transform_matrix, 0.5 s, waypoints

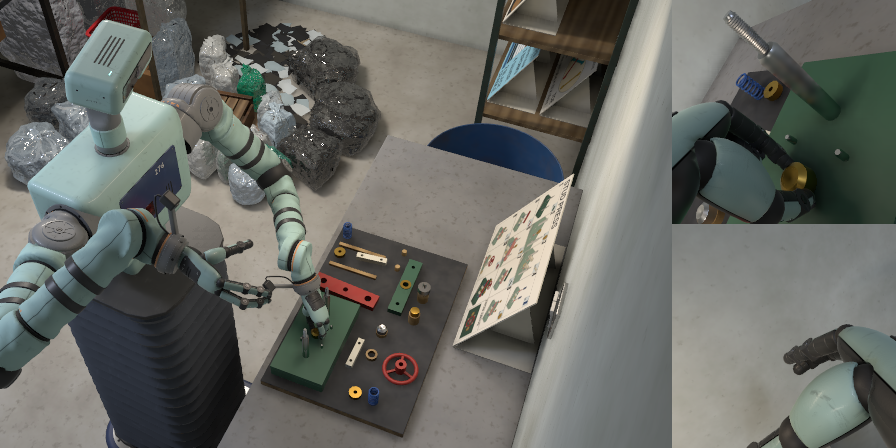R 464 -220 662, 65 71 -28, 71 -69 -9, 81, tips 13 -10 103, 18 89 104, 3 90 105. L 414 68 67, 0 -2 -100, -90 44 -1, 10, tips 13 -24 104, 13 -55 105, 5 -38 53. Base. Camera 892 -830 1608, -29 60 -75, 90 44 1
right matrix: 0.262 0.715 0.649 0.464 0.142 -0.693 0.706 -0.220 0.955 -0.093 -0.283 0.662; gripper: 0.081; thumb: 0.013 -0.010 0.103; index: 0.018 0.089 0.104; middle: 0.003 0.090 0.105
left matrix: -0.436 -0.900 0.001 0.414 -0.900 0.436 -0.017 0.068 0.015 -0.009 -1.000 0.067; gripper: 0.010; thumb: 0.013 -0.024 0.104; index: 0.013 -0.055 0.105; middle: 0.005 -0.038 0.053
base: 0.000 0.000 0.000

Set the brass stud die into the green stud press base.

right matrix: 0.262 0.714 0.649 0.464 0.142 -0.693 0.706 -0.220 0.955 -0.093 -0.283 0.662
left matrix: -0.436 -0.900 0.002 0.414 -0.900 0.436 -0.017 0.069 0.015 -0.009 -1.000 0.066; gripper: 0.016; thumb: 0.013 -0.020 0.104; index: 0.012 -0.060 0.105; middle: 0.005 -0.038 0.052
